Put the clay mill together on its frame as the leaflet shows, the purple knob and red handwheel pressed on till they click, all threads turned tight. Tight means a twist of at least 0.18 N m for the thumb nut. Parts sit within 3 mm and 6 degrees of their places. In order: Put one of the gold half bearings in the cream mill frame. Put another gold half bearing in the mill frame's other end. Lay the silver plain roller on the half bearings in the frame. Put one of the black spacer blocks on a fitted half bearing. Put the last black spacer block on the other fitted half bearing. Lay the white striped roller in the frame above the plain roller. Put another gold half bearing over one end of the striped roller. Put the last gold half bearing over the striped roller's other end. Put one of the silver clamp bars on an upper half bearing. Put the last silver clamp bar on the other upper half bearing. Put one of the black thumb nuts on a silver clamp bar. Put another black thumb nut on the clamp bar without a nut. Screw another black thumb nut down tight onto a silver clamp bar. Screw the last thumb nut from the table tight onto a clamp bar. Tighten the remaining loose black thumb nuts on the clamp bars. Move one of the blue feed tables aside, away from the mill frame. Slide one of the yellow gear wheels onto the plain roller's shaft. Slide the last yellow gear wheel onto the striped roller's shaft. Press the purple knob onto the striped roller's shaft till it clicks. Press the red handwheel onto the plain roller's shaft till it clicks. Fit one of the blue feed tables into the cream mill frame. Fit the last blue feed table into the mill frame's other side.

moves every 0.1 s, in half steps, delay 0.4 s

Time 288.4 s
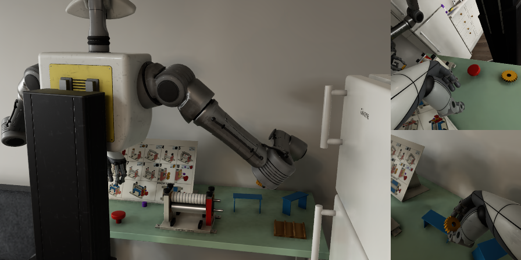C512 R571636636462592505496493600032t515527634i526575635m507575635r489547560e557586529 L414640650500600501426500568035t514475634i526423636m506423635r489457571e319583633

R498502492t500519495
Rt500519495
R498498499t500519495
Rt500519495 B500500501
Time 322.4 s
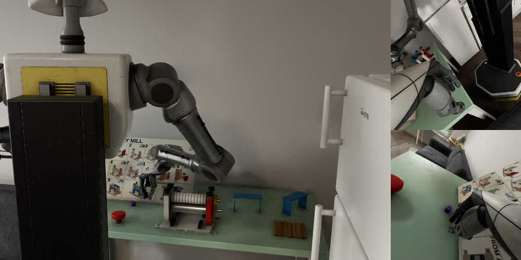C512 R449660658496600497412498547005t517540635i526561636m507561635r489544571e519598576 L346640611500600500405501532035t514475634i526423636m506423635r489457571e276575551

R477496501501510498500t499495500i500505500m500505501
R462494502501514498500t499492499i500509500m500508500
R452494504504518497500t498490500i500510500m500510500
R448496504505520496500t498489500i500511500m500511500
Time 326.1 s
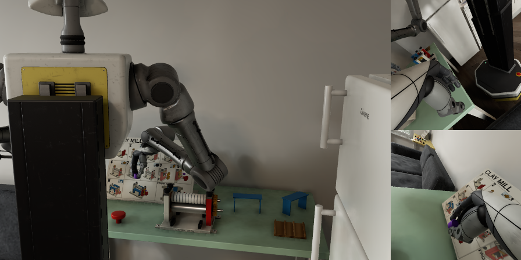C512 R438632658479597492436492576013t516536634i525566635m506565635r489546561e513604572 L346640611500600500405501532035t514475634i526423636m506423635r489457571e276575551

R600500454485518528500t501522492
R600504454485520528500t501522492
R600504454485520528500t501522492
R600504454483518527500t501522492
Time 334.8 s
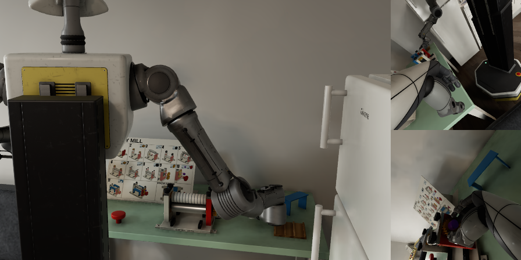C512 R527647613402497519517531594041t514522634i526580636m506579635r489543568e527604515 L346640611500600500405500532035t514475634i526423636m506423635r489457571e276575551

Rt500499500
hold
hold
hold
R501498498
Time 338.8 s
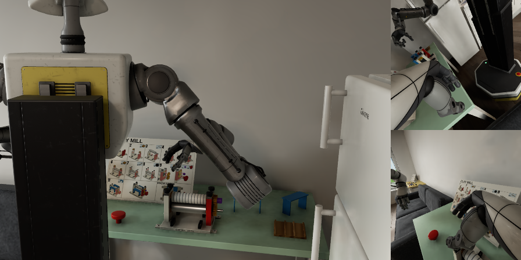C512 R475609615435574485458482589055t513515634i526586636m507587635r489543571e538596516 L346640611500600500405500532035t514475634i526423636m506423635r489457571e276575551

R434522501519482474500
R435522499519482474500
R435520499519480476500
R436522500518480475500e457528543
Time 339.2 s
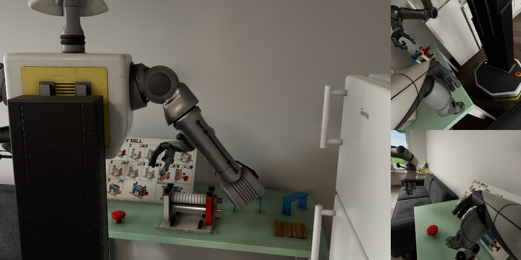C512 R461614615452587487443480579055t513515634i526586636m507587635r489543571e535600524 L346640611500600500405500532035t514475634i526423636m506423635r489457571e276575551

R436522500519482474500
R436522497519482474500
R436522497518480475500
R436524497518480475500
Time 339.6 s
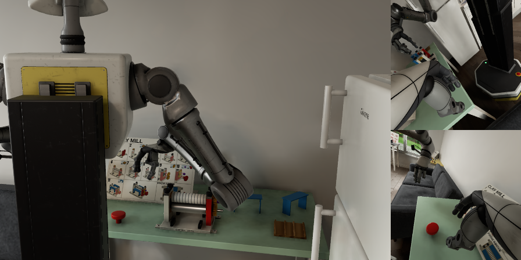C512 R448620616471596495428482567055t513515634i526586636m507587635r489543571e528605533 L346640611500600500405500532035t514475634i526423636m506423635r489457571e276575551

R437526498518482475500
R442542498517484477500
R453566499515486481500
R472586496508490489500
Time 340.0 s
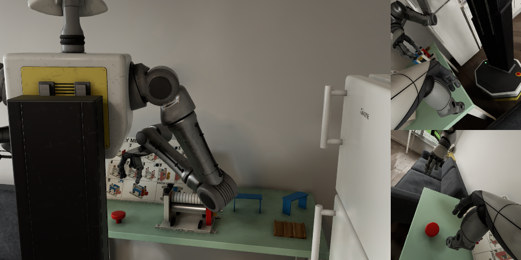C512 R435625617490599505417489554055t513515634i526586636m507587635r489543571e518610542 L346640611500600500405500532035t514475634i526423636m506423635r489457571e276575551

R491594495504496497500
R502586496
R505568498
R504550497
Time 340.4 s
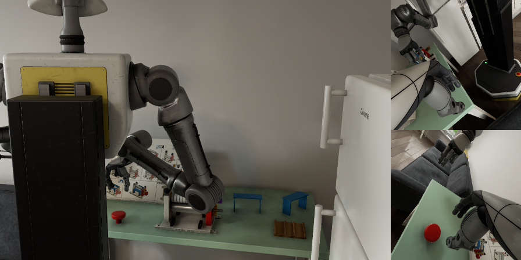C512 R423637617505599516410498544055t513515634i526586636m507587635r489543571e508613548 L346640611500600500405501532035t514475634i526423636m506423635r489457571e276575551

R502538496
R502522496
hold
hold
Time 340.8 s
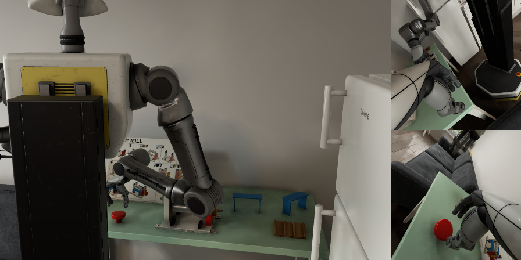C512 R423655617506599516410498543055t513515634i526586636m507587635r489543571e507615542 L346640611500600500405501532035t514475634i526423636m506423635r489457571e276575551

R503498499
hold
hold
hold
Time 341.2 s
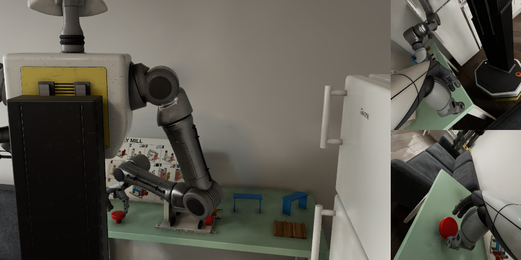C512 R423658617505599516410498543055t513515634i526586636m507587635r489543571e507615541 L346640611500600500405501532035t514475634i526423636m506423635r489457571e276575551

R504498497
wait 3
R503512499t500503500i500497500m500497500e492504494
R503524499t501505500i500495500m500495500e491504491
R503526499t501505500i500495500m500495500e494504494
R503520499t500499500i500495500m500495500e497502496
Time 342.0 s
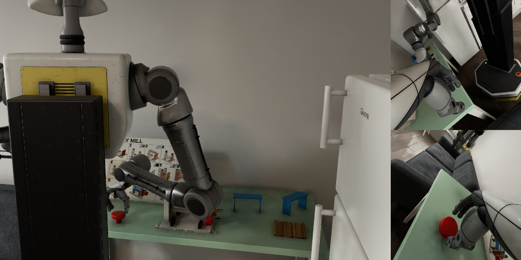C512 R423658617505599516410498543055t513515634i526586636m507587635r489543571e507615541 L346640611500600500405501532035t514475634i526423636m506423635r489457571e276575551

R503512499t501509499i499495499m500496499r500500499e499500497
Rt502527495i499488498m499489497r500500497
R505504498t505543487i498481495m499482494
Rt505546485i498479495m499481494r500500497
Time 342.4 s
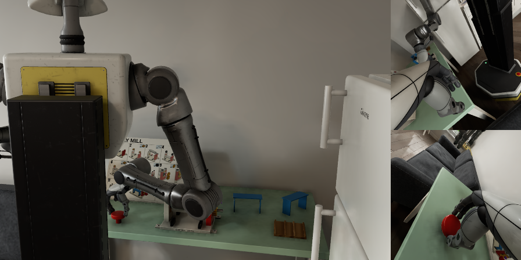C512 R423662617505599516410497543050t513517634i526583636m507583635r489543571e506616539 L346640610500600500405501532035t514475634i526423636m506423635r489457571e276575551

R503500499t505546484i497477494m500479493r500500497
R503482499500502500500t505545485r500500497
R507456499498504504500t504541487i497479495m500481494r500500497
R514428499494510508500t503536489i498482496m499483495r500501497
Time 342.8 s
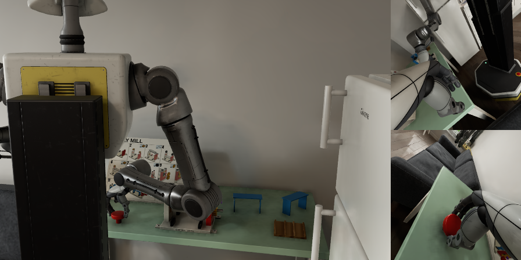C512 R423663617505598517410497543048t513518634i526582635m506582635r489543569e506616539 L346640610500600500405501532035t514475634i526423636m506423635r489457571e276575551

R522410498488516514500t503531492i498485497m500486496r500501497
R526402498483518518500t502527494i498487498m500488497r500501497
R530396500482520520500t502524495i498488498m500489497r500501498
R531396501481522522500t502522495i499489498m500490497
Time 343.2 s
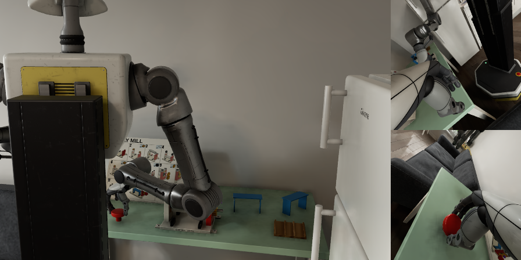C512 R424659617504599516410497544047t513518634i526582635m507582635r489543565e506615539 L346640611500600500405501532035t514475634i526423636m506423635r489457571e276575551

R534402500481522522500t502522496m500490498r500502499
R548420499480522521500t502526495i498486498m500488497
R565442497480524521500t503533492i498483497m500484496
R585470494480524521500t503536490i498482496m500483495e545482458
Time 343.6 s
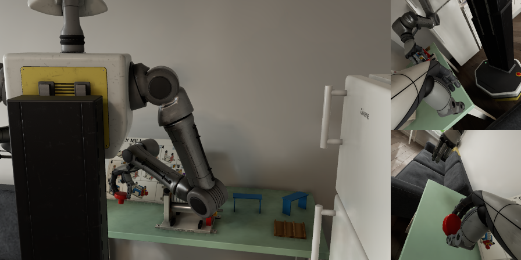C512 R429636617491600504419491558048t513518634i526582636m507582635r489545561e511613541 L346640611500600500405501532035t514475634i526423636m506423635r489457571e276575551

R597490493481522522500t503535490e551478443
R603498494481522524500t503534491m499484495e555472441
R603500494481524522500t503533491i497483496e552468442
R601502493480524521500t503532492i497484497m499485496e545466445
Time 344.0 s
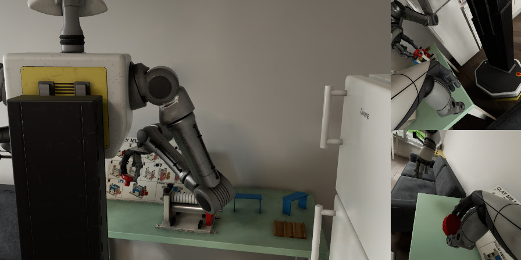C512 R437621617478597494430488571048t513518634i526582636m507582635r489547560e516611540 L346640611501600500405501532035t514475634i526423636m506423635r489457571e276575551

R602502491480522521500t503531492i498485497m500486496e541466449
R602502491481522522500t503530493e536466454
R601502493482522520500t502529493i498485497m500487496e532470458
R601502493481522519500t502529493i498486497e525472466
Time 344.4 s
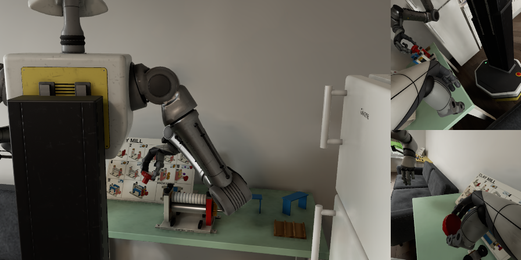C512 R458620615460591486445489583048t513518634i526582635m507582635r489547560e528605527 L346640610500600500405501532035t514475634i526423636m506423635r489457571e276575551

R600502492480522521500t502528493
R601502490481524522500t502528493
R601502490481524522500t502529493
R601504490480522521500t503531492i498485497m500486496
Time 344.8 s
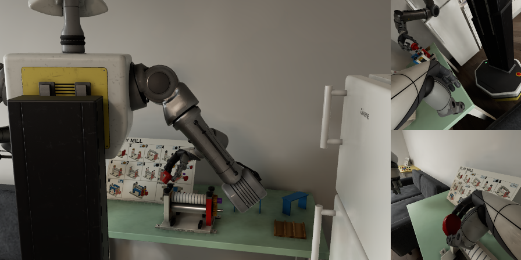C512 R479620614443580482461494592048t513518634i526582635m507582635r489547560e536598516 L346640611500600500405501532035t514475634i526423636m506423635r489457571e276575551

R601502490481522519500t503532492i498484497
R601502490481522519500t503532492
R598504491481522522500t503531492
R596506490481522522500t503531492
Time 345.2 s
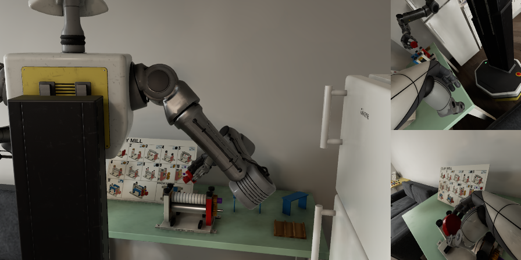C512 R500620613428567482478503598048t513518634i526582635m507582635r489547560e540592509 L346640611500600500405501532035t514475634i526423636m506423635r489457571e276575551

R590512489480522521500t503531492
R575536491481522519500t503531492
R557560492482522520500t503530492
R540584494481522522500t503530493
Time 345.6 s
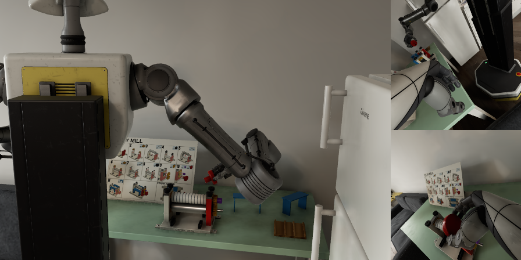C512 R522621611416552487493515599048t513518634i526582635m507582635r489547560e544588508 L346640611500600500405500532035t514475634i526423636m506423635r489457571e276575551

R528598495481522519500t503530493
R523604494481522519500t503531492
R520602493482522517500t502530493i498485497
R512584495483518514500t502530493
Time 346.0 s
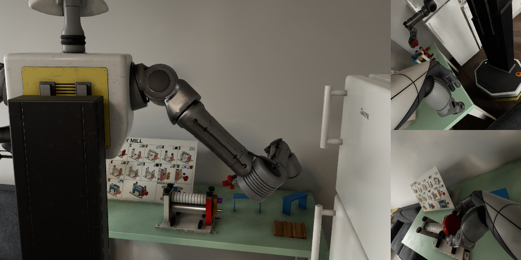C512 R539630610406534497508530595048t513518634i526582635m507582635r489547560e544590513 L346640611500600500405500532035t514475634i526423636m506423635r489457571e276575551

R499562497488514509500t502530493
R486532501493508505500t502530493
R476512503t502530493
R481500501t502530493
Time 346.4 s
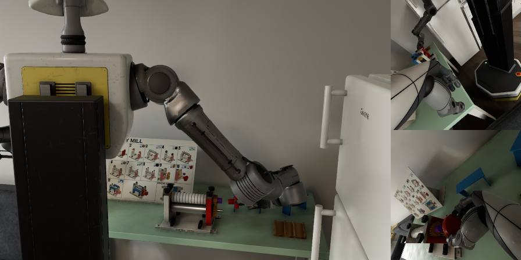C512 R544649610402521507516543589048t513518634i526582635m507582635r489547560e540595519 L346640611500600500405500532035t514475634i526423636m506423635r489457571e276575551

Rt502530493
Rt502530493
Rt502530493
R498498499t502530493
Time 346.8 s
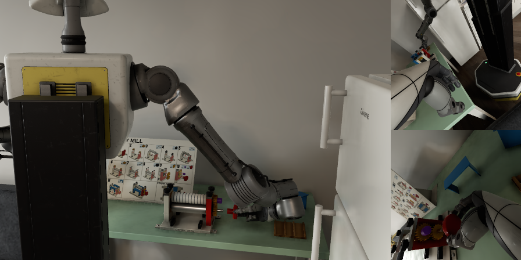C512 R542657611402515512519550585048t513518634i526582635m507582635r489547560e537598522 L346640611500600500405500532035t514475634i526423636m506423635r489457571e276575551

R496498500t502530493
R493498501501500503500t502530493
R493496501t502530493
R491498500t502530493
R489498499t502530493
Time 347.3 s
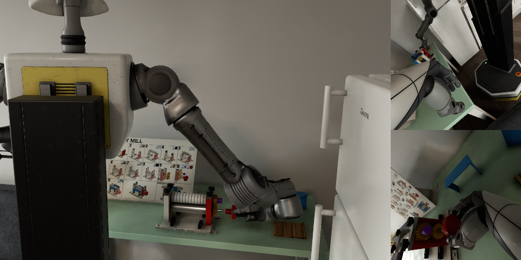C512 R541657611402516512519550585048t513518634i526582635m507582635r489547560e537598522 L346640611500600500405500532035t514475634i526423636m506423635r489457571e276575551

R489498499t502530493
R490498501t502530493
R490498501t502530493
Rt502530493
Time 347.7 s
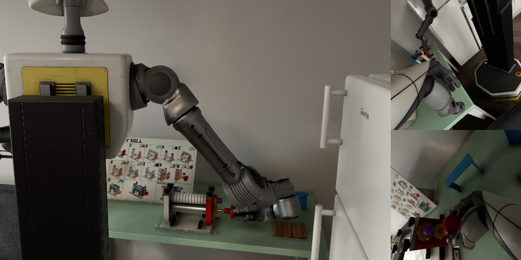C512 R539657611402515512518550585048t513518634i526582635m507582635r489547560e536599521 L346640611500600500405500532035t514475634i526423636m506423635r489457571e276575551

Rt502530492
Rt502530492
Rt502530493
Rt502532492i497484497
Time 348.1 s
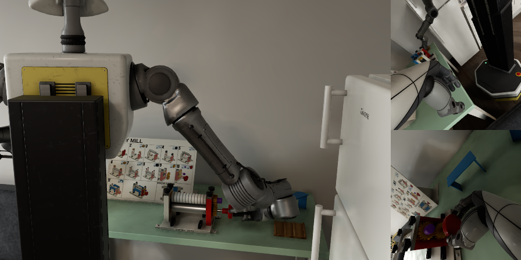C512 R538657611402515512518550585048t513518634i526582635m507582635r489547560e535599521 L346640611500600500405500532035t514475634i526423636m506423635r489457571e276575551

Rt503532492m500485496
R498498499t502532492
R496498498t502532492
Rt502532492
Rt502532492
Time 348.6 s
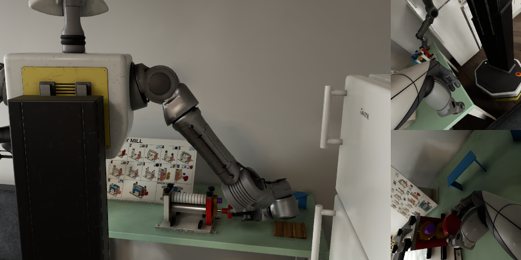C512 R537657611402515512518550585048t513518634i525582635m507582635r489547560e535599521 L346640611500600500405500532035t514475634i526423636m506423635r489457571e276575551

Rt502532492
Rt502532492m500486496
R496498498t502531492
R487498500t502531492
R477498501t502532492
R474498502t502532492m500485496
R476498503t502532492
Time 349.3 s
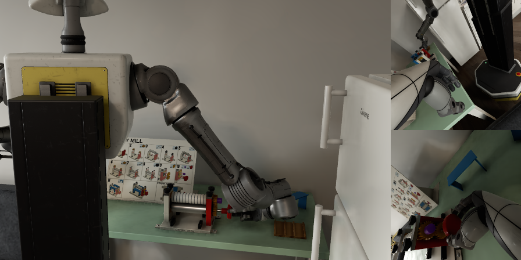C512 R537657611402515512518550585048t513518634i525582635m507582635r489547560e535599520 L346640611500600500405500532035t514475634i526423636m506423635r489457571e276575551

R480498503t502532492
R486498501t502532492
R491498500t502532492
R499498497t502532492
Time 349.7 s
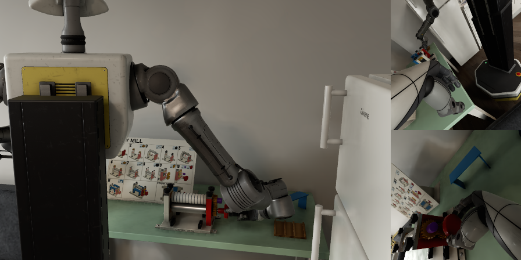C512 R533657612402515512518550585048t513518634i525582635m507582635r489547560e533600518 L346640611500600500405500532035t514475634i526423636m506423635r489457571e276575551

R501498498t502532492
R504498497t501532492
R501498498t501532492
R498498499t501532492
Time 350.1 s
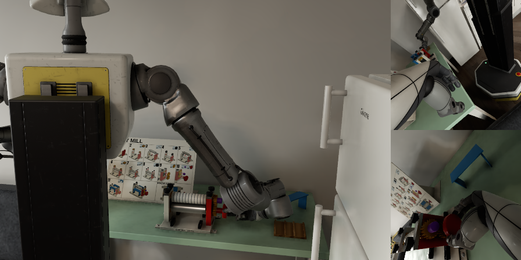C512 R532657612402515513518550585048t513518634i525582635m506582635r489547560e533600518 L347640611500600500405500532035t514475634i526423636m506423635r489457571e276575551

Rt501532492i499484497
Rt501532492
Rt501532492
Rt501531492
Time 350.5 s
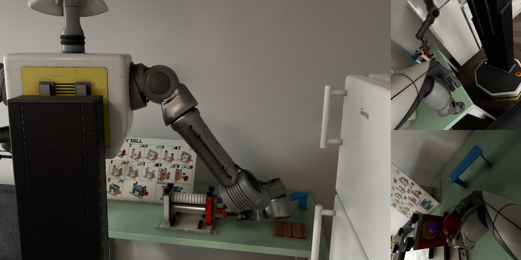C512 R533657612402515512518550585048t513518634i525582635m506582635r489547560e533600519 L346640611500600500405500532035t514475634i526423636m506423635r489457571e276575551

Rt501531492m500486496
R496498498t501531492
R494498499t501531492
R488498501t501531492
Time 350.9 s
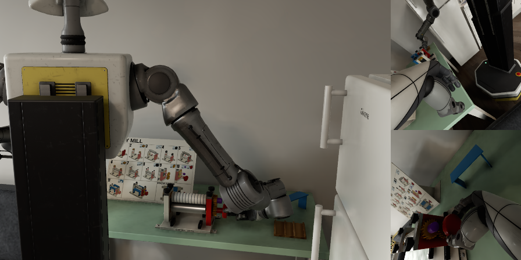C512 R533657612402515512518550585048t513518634i526582635m507582635r489547560e533600518 L346640611500600500405500532035t514475634i526423636m506423635r489457571e276575551

R481498501t501531492
R477498501t501531492
R474498502t501531492
R486498501t501533492i497483497m500485496
R499498497t503534491i498483496m499484495
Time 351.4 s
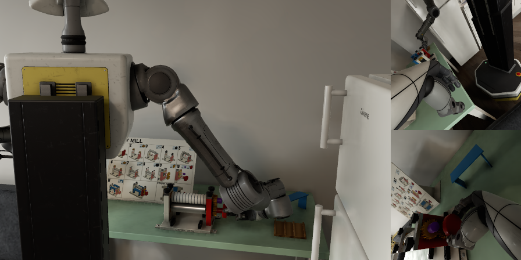C512 R532657612402515513519550585048t513518634i526582635m507582635r489547560e533600518 L346640611500600500405500532035t514475634i526423636m506423635r489457571e276575551

R504498497t503535491m499484496
R505498496t503535491
Rt503535491i498483497
R501498498t503534491
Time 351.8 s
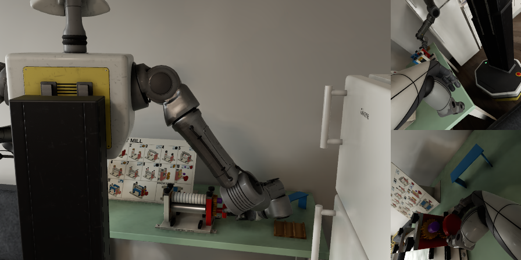C512 R532657612402515513518550585048t513518634i526582635m507582635r489547560e533601517 L347640611500600500405500532035t514475634i526423636m506423635r489457571e276575551

Rt503532492i498483497
Rt503531492i498484497m500485496
Rt502530493
Rt502530493m500486496
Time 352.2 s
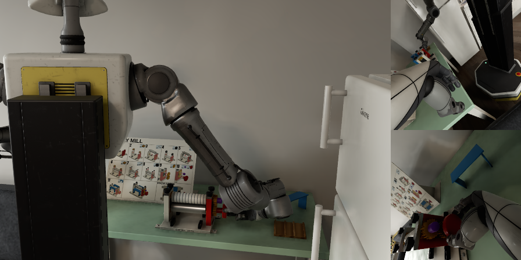C512 R532657612402515512518550585048t513518634i526582635m506582635r489547560e533600518 L346640611500600500405500532035t514475634i526423636m506423635r489457571e276575551

Rt502529493i498485497
Rt502529493
Rt502529493
Rt502530493
Rt502530493
Rt502530493
Rt502530493
Rt502530493
Rt502530493
Rt502530493
Rt502530493
Rt502530493
Rt502530493
Rt501530493
Rt501530493
Rt501530493
Rt501525495i499487498m501488497
Rt500511499i499494500m500495499
Rt500499500i500501500m499500500
Rm499501500
Ri500501500
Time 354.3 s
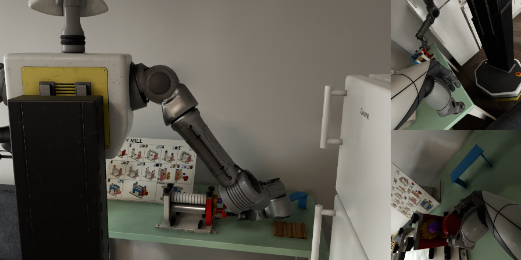C512 R532657612402515512518550585048t513518634i526582635m506582635r489547560e533600518 L346640611500600500405500532035t514475634i526423636m506423635r489457571e276575551

Rt500500499i500501500m500501500
Rt500498500i500502500m500502500
Rt499494500i500505500m501506500r500499502
Rt499493500i500508500m501508500r500498505
Rt499494500i500508500m501508500r500499506
Ri499504500m500504500r500499506
Rt500499500r500499505
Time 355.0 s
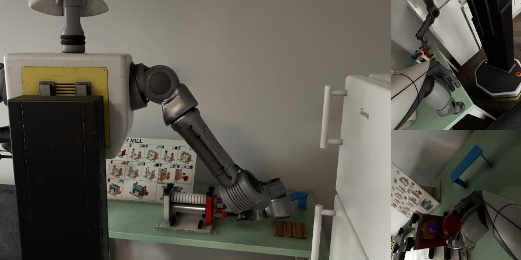C512 R533657612402515512518550585053t513515634i526585636m506585635r489547560e533600518 L346640611500600500405500532035t514475634i526423636m506423635r489457571e276575551

Rr500499504
hold
R502498496
R509498496
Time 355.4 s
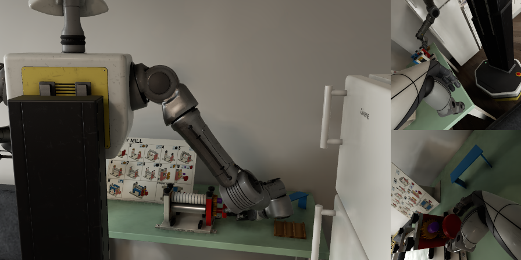C512 R533657612402515512518550585070t512508634i526594636m507594635r489545567e533600518 L346640611500600500405500532035t514475634i526423636m506423635r489457571e276575551

R516498495
R523498494
R532496492
R526476494
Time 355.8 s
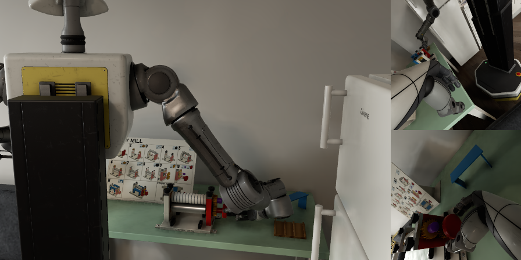C512 R533657612402515512518550585070t512508634i525594636m506594635r489544571e533600518 L346640611500600500405500532035t514475634i526423636m506423635r489457571e276575551

R514456496
R499452497
R492458498
R494474499
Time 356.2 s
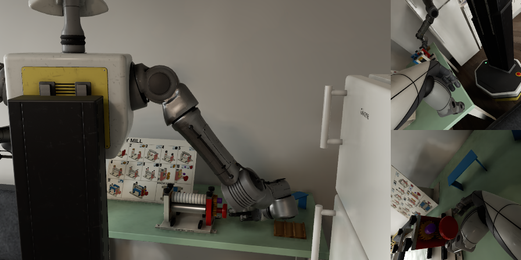C512 R538657611402515512518550585070t512508634i525594636m506594635r489544571e535599520 L346640611500600500405500532035t514475634i526423636m506423635r489457571e276575551

R496490498
hold
hold
hold
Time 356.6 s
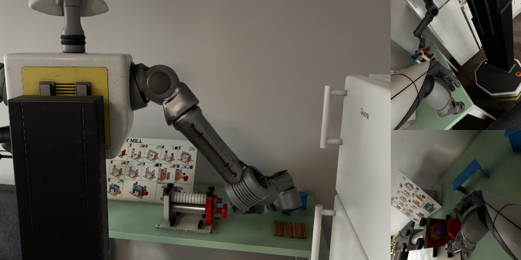C512 R539648611402515512518550585070t512508634i525594636m506594635r489544571e537596516 L346640610500600500405500532035t514475634i526423636m506423635r489457571e276575551

Rt500499500i500502500r500499501
Rt499494501i500507501m500504500r500498511
Rt498487500i500514500m500511500r498507537
Rt498485499i500513499m500516500r497536555
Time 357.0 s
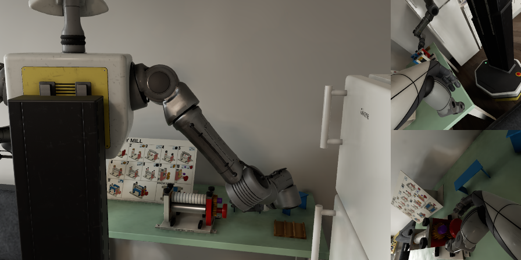C512 R539647611402515512518550585070t512508634i525594636m506594635r489544571e537596515 L346640611500600500405500532035t514475634i526423636m506423635r489457571e276575551

Rt498489499i500510499m500514500r497564545
Rr499553521
Rr503527502
Rr502514498
Rt501504501i499500500m500499500r502505498
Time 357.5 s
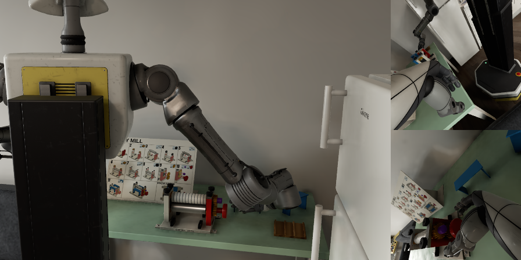C512 R539647611402515512518550585095t510496634i525608636m506605636r487552612e537596515 L346640611500600500405500532035t514475634i526423636m506423635r489457571e276575551

R508498498497504501500t501507501i500497500m500495500r501498499
R520500497491510504500t501509501i500494500m500492500r500492499
R531500496486516506500t502510500i500492500m500490500r500490500
R539500498482522508500t502510500i500494499m500490500r500490500
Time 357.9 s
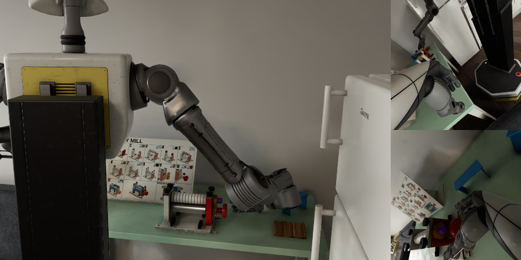C512 R539647611402515512518550585104t509490633i525611635m507613636r488607633e537596515 L346640611500600500405500532035t514475634i526423636m506423635r489457571e276575551

R547500498481524510500t502509500i500493499m500490500r500490500
R549502497479526509500t501509500i500492500m500490500r500490500
R549502497479528509500t502510500i500490500m500490500r500490500
R549500497481528510500t502510500i500490500m500489500r500489500
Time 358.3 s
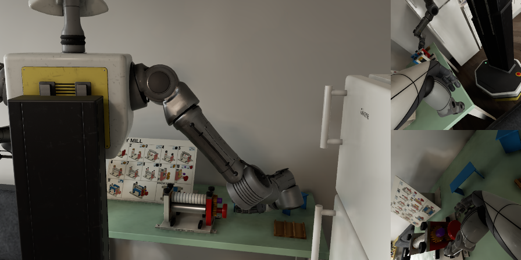C512 R544647611403513520524557579084t511502634i525602636m506603636r489600631e539595514 L346640611500600500405500532035t514475634i526423636m506423635r489457571e276575551

R549498497481528510500t502509500i500490500m500489500r500489500
R549500497481528510500t501509500i500490500m500489500r500495500
R548502496481530510500t500503500i500490500m500495500r500495500
R548500496483530511500t500502500i500495500m500496500
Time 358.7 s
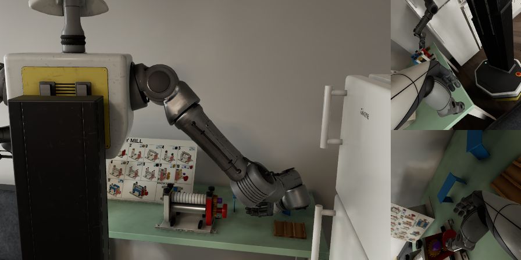C512 R555648612408510537533570563059t513514634i525591636m506589636r489587631e541592512 L346640611500600500405500532035t514475634i526423636m506423635r489457571e276575551

R549498497484530512500
R551500498484530512500t501512498i500494499m500495499
R549500501484532512500t500501500i500498500m500499500
R547500505487532511500t500499500
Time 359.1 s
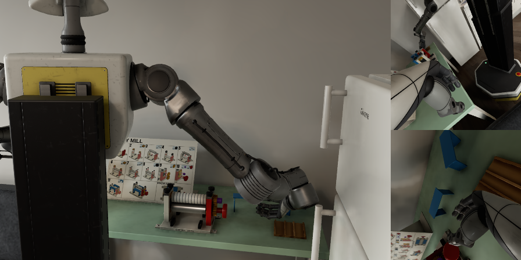C512 R565648612415509552538580547039t514523634i525579636m506578636r489579631e543590511 L346640611500600500405500532035t514475634i526423636m506423635r489457571e276575551

R546500511487532511500t499496501
R546502516489532512500t500499500
R547502523492532511500e513490518
R546504525492534511500
